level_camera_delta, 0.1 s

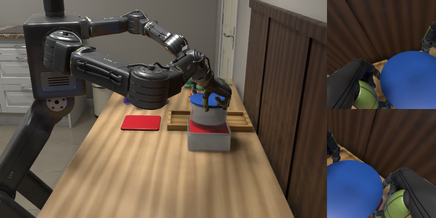R 184 431 1110, -3 97 26, 99 -2 17, 32, tips 15 14 124, 15 80 125, 6 43 75, -10 40 67, -21 39 59. L 158 429 1248, 5 97 -24, -98 1 -18, 32, tips 14 -15 124, 15 -80 125, 6 -44 75, -10 -40 66, -22 -39 60. Base. Camera 591, 0 37 93, 100 0 0

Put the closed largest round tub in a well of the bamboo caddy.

R536497560501495500485t514504500i501497500m500500500r500500500l500500500 L534498543499495499485t514494500i502505499m500500500r499500500l500500500 B500500500
